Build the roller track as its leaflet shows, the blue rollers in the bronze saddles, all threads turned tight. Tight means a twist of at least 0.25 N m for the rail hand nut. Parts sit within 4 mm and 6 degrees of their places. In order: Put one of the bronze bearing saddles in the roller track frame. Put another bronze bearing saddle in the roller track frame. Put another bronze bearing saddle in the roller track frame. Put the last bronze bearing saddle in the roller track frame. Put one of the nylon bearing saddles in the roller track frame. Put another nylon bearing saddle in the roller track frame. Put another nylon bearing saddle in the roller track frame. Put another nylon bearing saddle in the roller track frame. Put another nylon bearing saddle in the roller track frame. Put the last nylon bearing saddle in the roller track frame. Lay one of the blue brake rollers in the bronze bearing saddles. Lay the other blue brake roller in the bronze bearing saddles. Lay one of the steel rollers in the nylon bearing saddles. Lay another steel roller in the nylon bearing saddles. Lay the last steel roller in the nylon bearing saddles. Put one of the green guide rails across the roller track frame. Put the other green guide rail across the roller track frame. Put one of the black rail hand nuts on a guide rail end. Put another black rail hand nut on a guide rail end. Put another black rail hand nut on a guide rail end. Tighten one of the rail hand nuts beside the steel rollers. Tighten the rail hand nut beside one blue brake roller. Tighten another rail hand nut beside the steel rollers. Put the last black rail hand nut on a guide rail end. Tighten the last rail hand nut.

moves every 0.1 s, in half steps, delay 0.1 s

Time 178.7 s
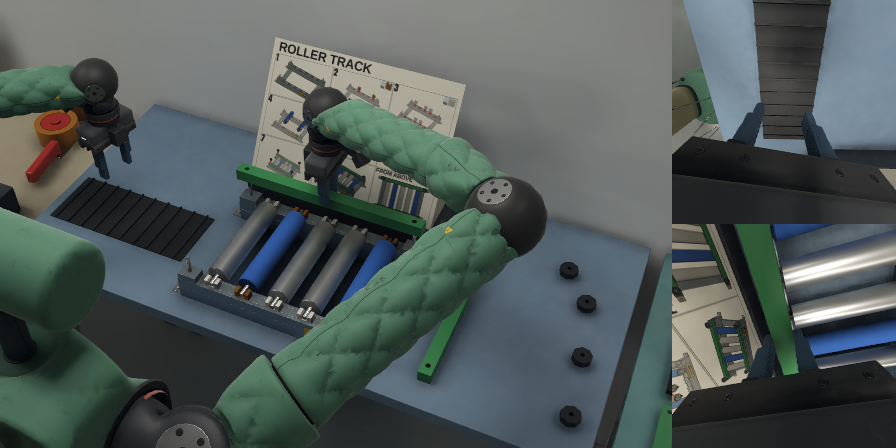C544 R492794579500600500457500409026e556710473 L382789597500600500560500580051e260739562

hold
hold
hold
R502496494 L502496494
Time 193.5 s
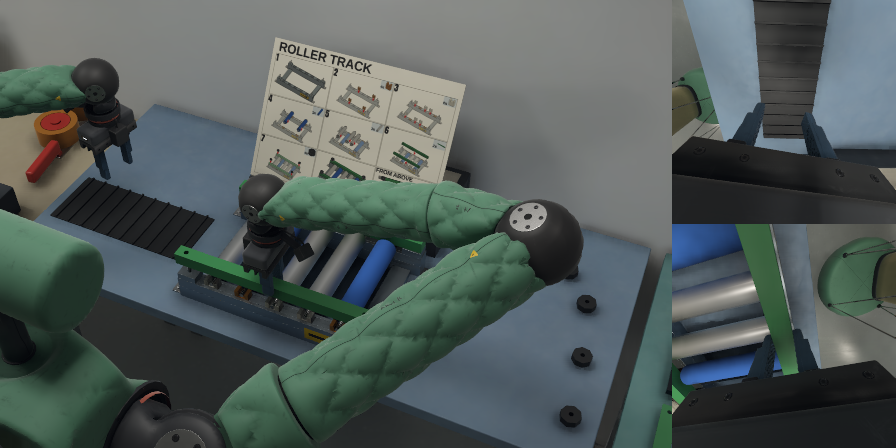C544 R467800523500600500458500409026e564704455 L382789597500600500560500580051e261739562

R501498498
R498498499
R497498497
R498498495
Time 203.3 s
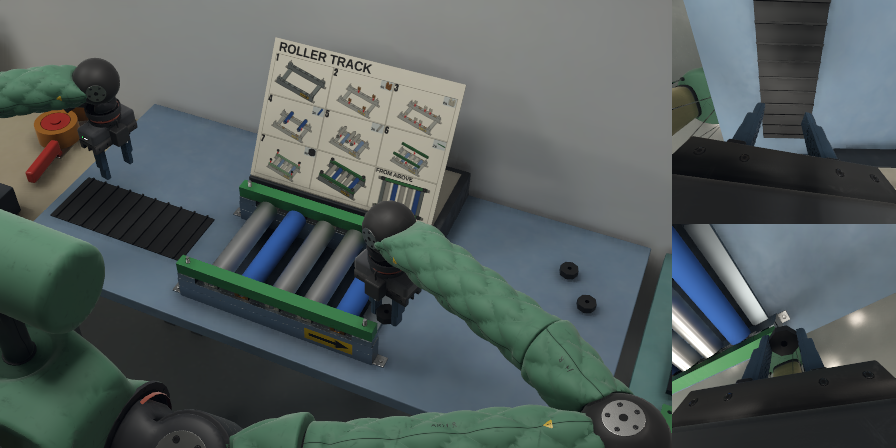C544 R516795503501600500577499436034e583729394 L383789597500600500560500580051e261739562

R397490544502492501500e482454624
R398492542502492501500e479460622
R398490542501492503500e472462622
R399490540499492502500e465466624
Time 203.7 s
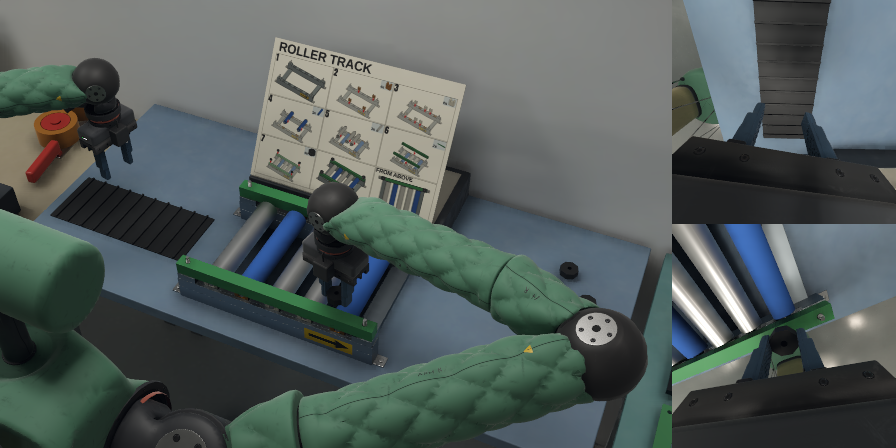C544 R494794513501600500581499441034e580718419 L382789597500600500560500580051e261739562

R398490542500492500500e457468627
R397488544502492501500e453472623
R397490544502492501500e447474621
R398490542501492503500e440478616
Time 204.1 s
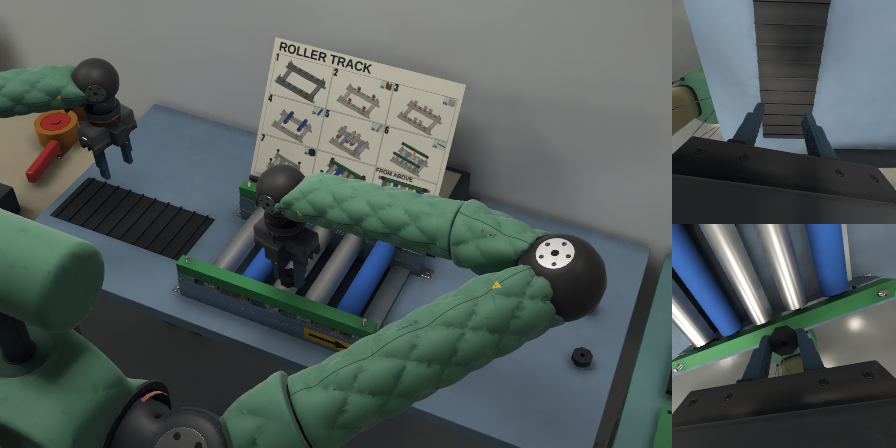C544 R472792522501600500584499446034e571710445 L382789597500600500560500580051e261739562

R398490542500492500500e436480615
R398490542502490501500e432486609
R399490540502490501500e427488605
R399490540501492503500e425492600
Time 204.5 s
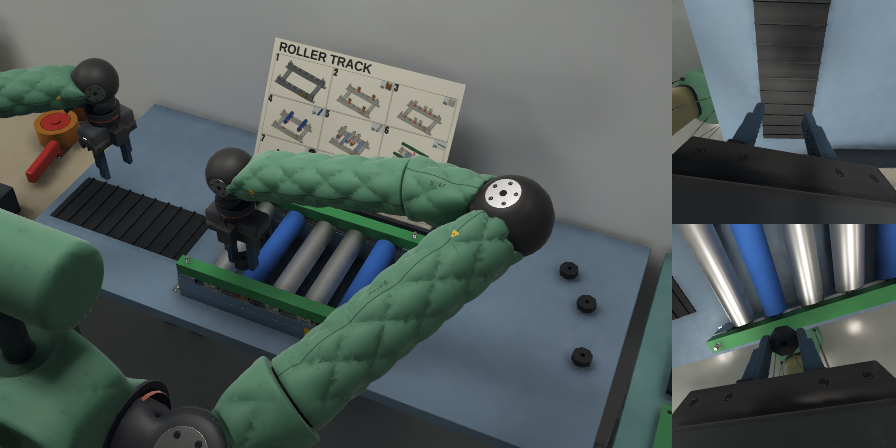C544 R450791532501600500587499452034e558704468 L382789597500600500560500580051e261739562

R401490541499494502500e423496595
R404500538500492500500e422504592
R411510536502492501500e425512585
R437524525e448520563
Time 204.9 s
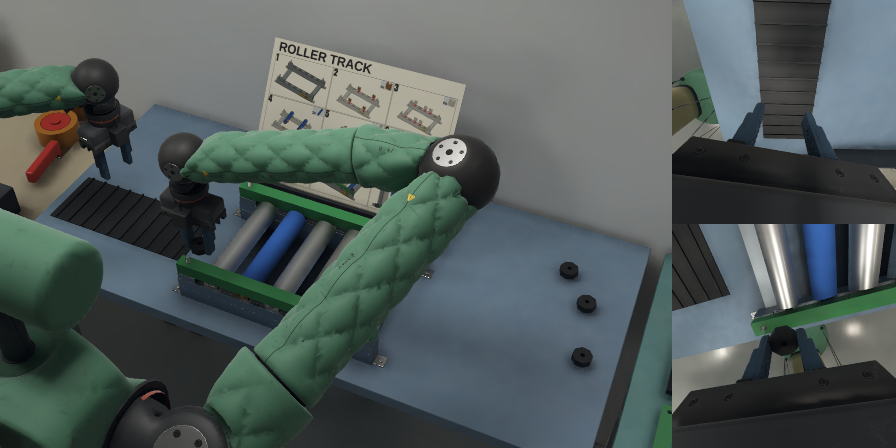C544 R429790541501600499590499457034e541702487 L382789597500600500560500580051e261739562

R473534509e475526537
R496530499e493524519
R503514497
hold
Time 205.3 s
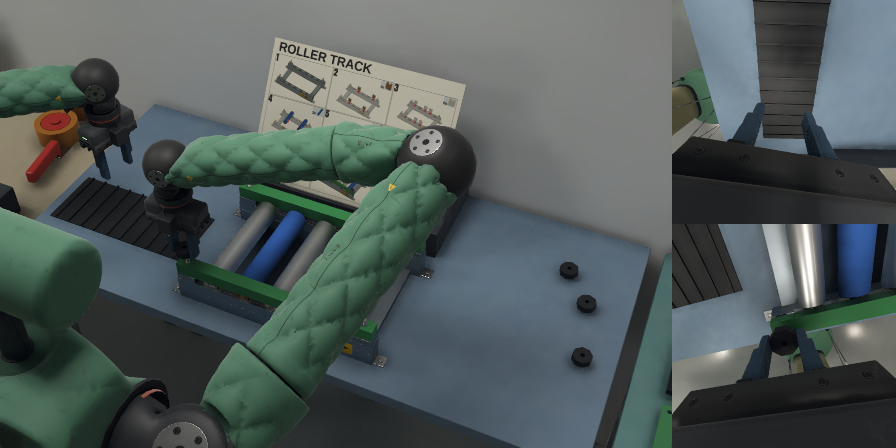C544 R424797543501600500590499457034e534704496 L382789597500600500560500580051e261739563

hold
hold
hold
hold
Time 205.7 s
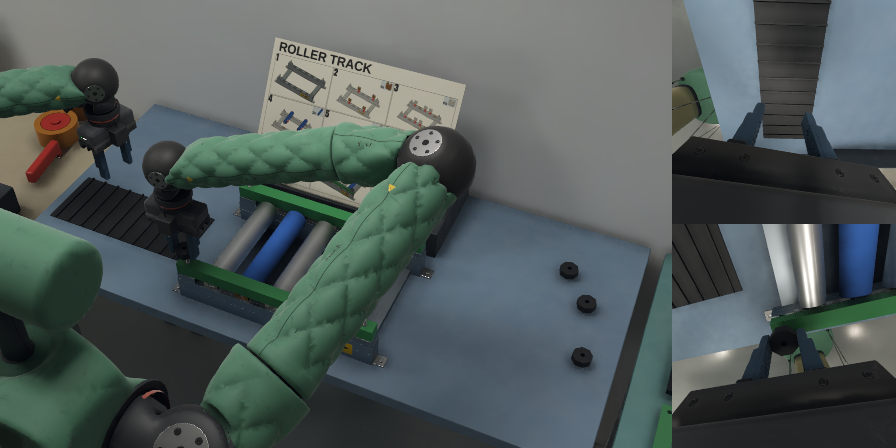C544 R423797543501600500590499457034e534705496 L382789597500600500560500580051e261739562

hold
R503498497
R504498495500498500500
R504498495
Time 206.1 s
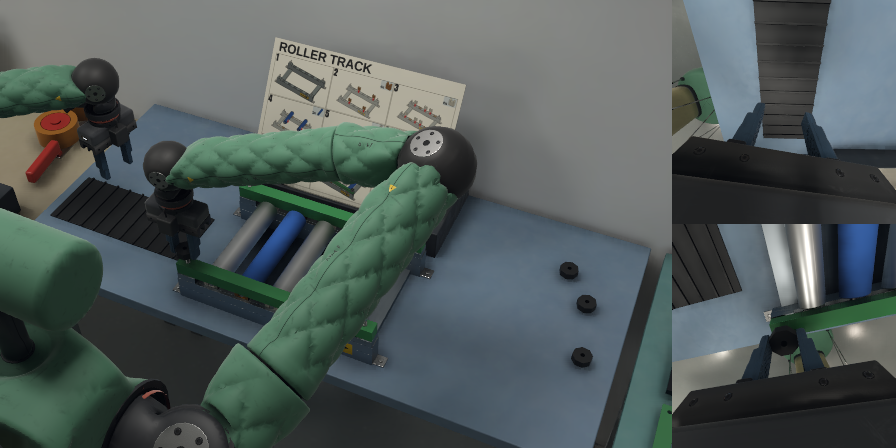C544 R424797543501600500590500457034e534705496 L382789597500600500560500580051e261739562

R503498497500500500500
hold
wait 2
R499500497
R499504497
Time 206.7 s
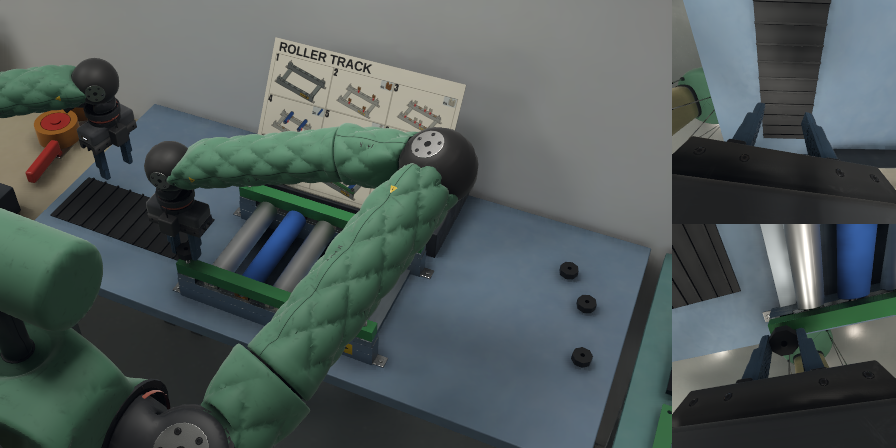C544 R424797543501600500591499458034e535705496 L382789597500600500560500580051e261739562

R499508497
R501508498
R500508496
R500508496
